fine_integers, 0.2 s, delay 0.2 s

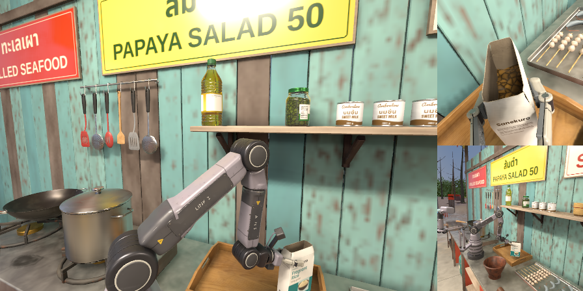R 472 23 193, 93 4 -36, 4 -100 0, 47. Camera 17 -415 630, 40 91 -11, 92 -40 0
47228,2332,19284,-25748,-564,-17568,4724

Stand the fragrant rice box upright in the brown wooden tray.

47402,2352,14890,-25759,-570,-17546,4087
